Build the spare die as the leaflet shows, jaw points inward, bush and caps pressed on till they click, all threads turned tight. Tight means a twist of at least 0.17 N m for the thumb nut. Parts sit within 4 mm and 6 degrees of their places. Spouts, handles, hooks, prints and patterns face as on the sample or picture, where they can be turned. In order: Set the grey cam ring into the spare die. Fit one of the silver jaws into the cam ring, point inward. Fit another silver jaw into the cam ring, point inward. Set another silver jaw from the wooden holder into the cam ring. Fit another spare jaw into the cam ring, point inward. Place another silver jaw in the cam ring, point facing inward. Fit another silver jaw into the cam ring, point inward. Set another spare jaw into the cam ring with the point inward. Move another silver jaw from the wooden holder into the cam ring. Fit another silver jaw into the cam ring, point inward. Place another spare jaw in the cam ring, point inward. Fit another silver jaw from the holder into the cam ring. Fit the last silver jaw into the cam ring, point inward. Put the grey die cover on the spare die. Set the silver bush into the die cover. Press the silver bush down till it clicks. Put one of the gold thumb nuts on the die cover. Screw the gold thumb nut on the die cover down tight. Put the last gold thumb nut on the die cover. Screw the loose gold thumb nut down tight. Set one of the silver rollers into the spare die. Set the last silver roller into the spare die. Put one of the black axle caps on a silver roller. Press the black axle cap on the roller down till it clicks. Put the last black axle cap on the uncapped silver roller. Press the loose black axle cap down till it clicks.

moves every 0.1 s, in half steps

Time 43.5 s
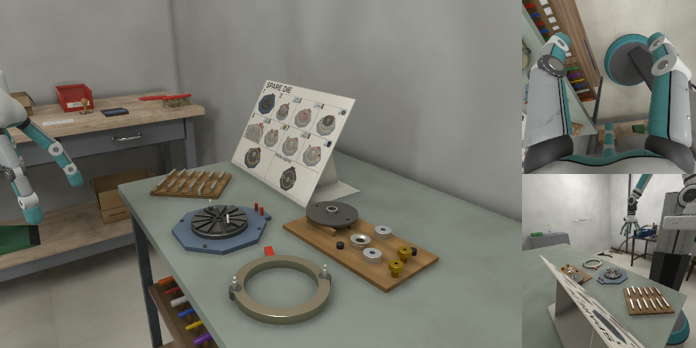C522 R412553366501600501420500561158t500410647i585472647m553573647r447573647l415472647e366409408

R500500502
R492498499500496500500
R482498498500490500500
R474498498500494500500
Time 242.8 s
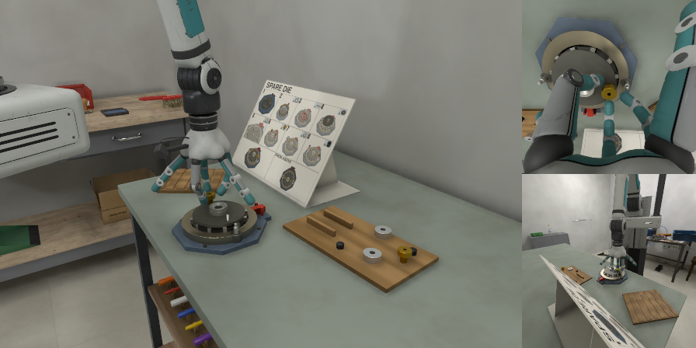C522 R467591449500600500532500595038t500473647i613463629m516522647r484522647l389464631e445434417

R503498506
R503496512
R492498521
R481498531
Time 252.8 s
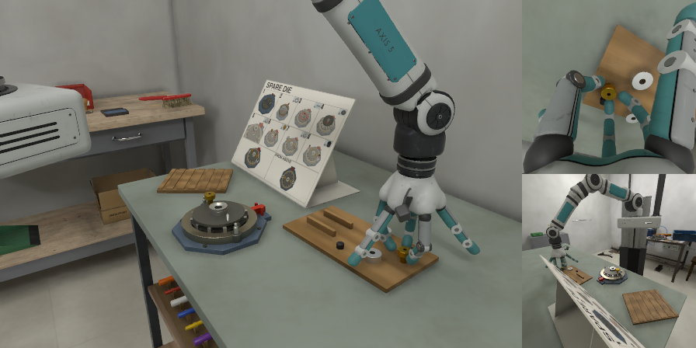C522 R560599402500600500486500599032t500476647i610464631m514519647r486519646l392465634e489466383

hold
Rt500504500i502499498m498497500r501497500l495499495
Rt500506500m497496500r504495500
Rm497496500r502496500
Rt500506500i503499497m496496500r503496500
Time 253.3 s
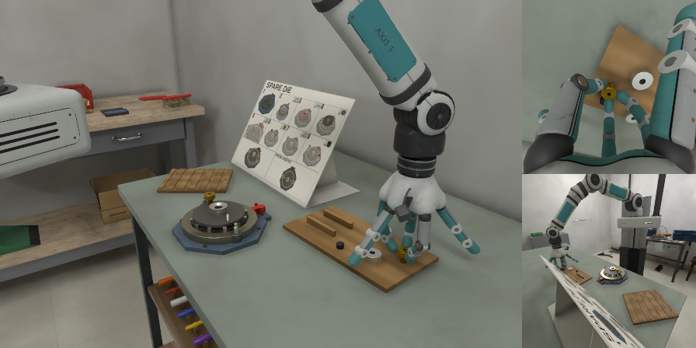C522 R560599402500600500486500599023t500481647i610464632m512516647r489516647l392465633e489466383

Rt500505500m496496500r503496500
R498498500t500502499m499499499r501499499
Rt500506496i501500499m497495497r503495497l497499497
Rt500511493i498501502m495492494r506492494l500499500
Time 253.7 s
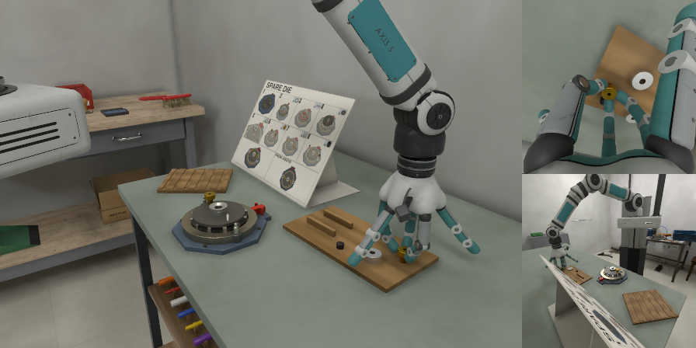C522 R560600402500600500486500599020t500483647i610464632m511515647r489515647l392465633e489466383

Rt500513492i495502504m493490493r507490493l503501503
Ri493502505m493491494l505502504
R492488501i493502505l506502504
R486472505i494502504r506491495l505502504
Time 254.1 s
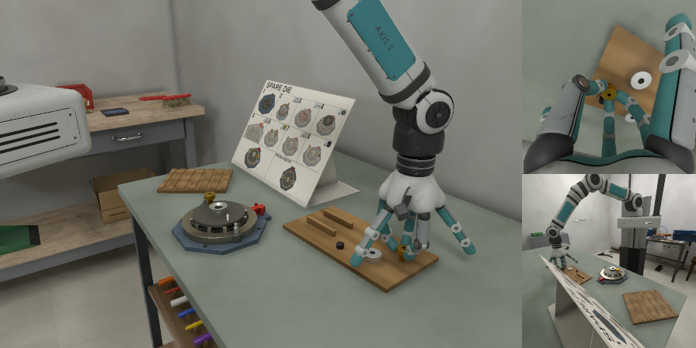C522 R559598402500600500486500599019t500483646i603467638m511514646r490514646l398467638e488465383

R463462511500492500500i494502504l506502504
R432460520500482500500i493502504l506502504
R409468528500464500500i493502504l503501502
R401476532500444500500t500512494i493502504m493491494r507490494l503501502
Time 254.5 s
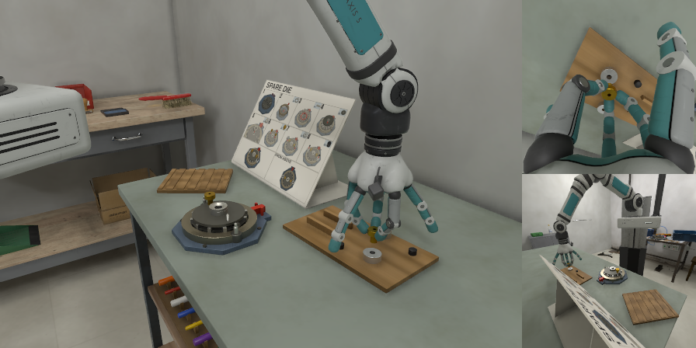C522 R547592406500600500472500596019t500484646i596469642m511514646r489515646l403468641e482453386

R401484534500432500500i494502503l503501501
R401486534500426500500
R399486532500424502500
R399484532500424502500i498501501r507491494l504501502
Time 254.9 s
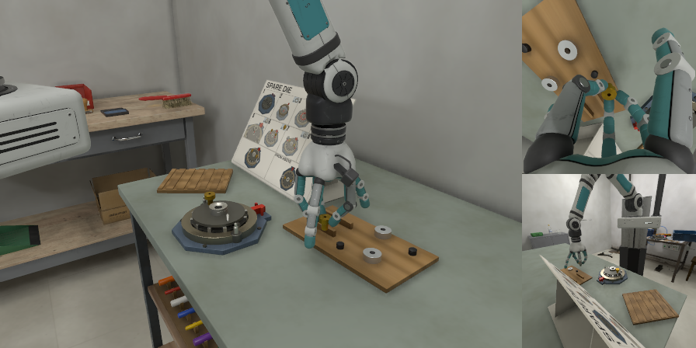C522 R523588415500600500421500562019t500483646i590471644m511514646r490514646l406470643e473442391

R399486532500426502500l505502502
R399486532500426500500
R401486532502424500500
R401486532502424502500
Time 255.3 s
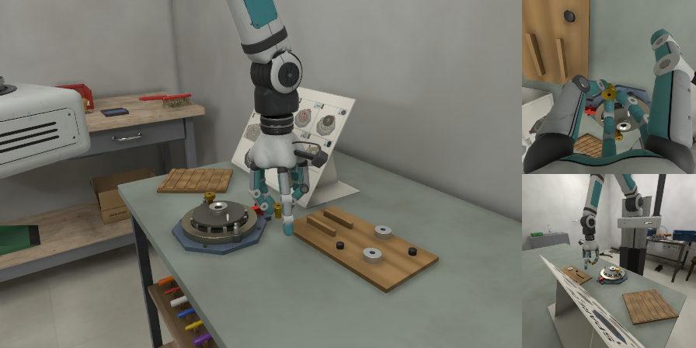C522 R501586422500600500400500509019t500483646i589471645m511514646r490514646l411471645e463433396

R401488532500432502500
R401490532500444502500
R411498527500462500500
R432508520500482500500
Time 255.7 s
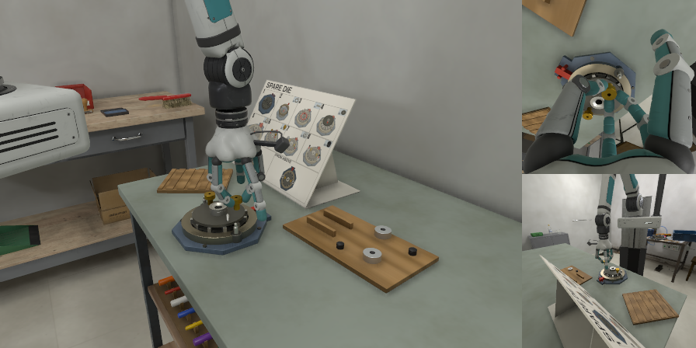C522 R481585429501600500404500473019t500483646i589471645m511514646r490514646l411472645e453428402

R459512511
R484506503
Rm492492494
hold
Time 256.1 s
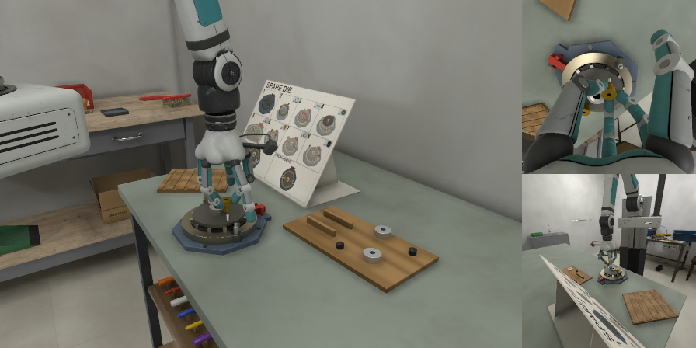C522 R478586430500600500404500472019t500483646i589471645m510514646r490514646l411472645e451429404

hold
hold
hold
R502500498
hold
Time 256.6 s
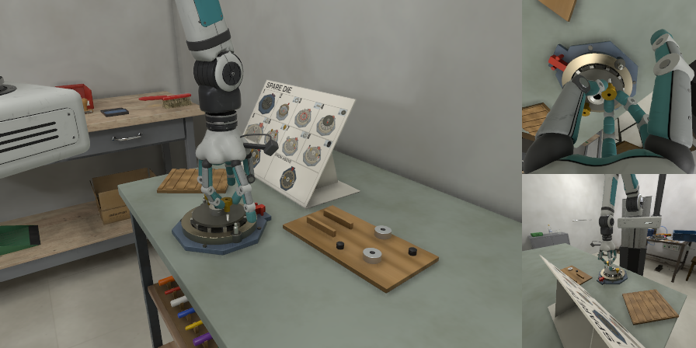C522 R478586430500600500404500472019t500483646i589471645m510514646r490514646l411472645e451429404

hold
hold
R500504496
R500510496500500498500
R500512498
